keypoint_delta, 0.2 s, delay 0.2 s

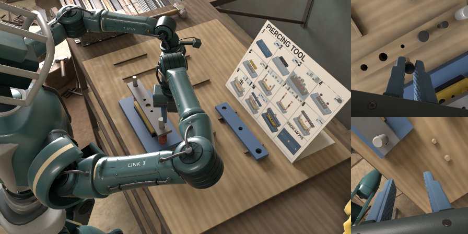R -10 837 706, 0 100 0, 100 0 -3, 41. L 16 901 945, 25 97 -6, -24 0 -97, 14. Base. Camera 1065, 0 76 65, 100 1 0

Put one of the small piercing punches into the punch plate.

R500500500 L429463478486500493494500461 B500500500
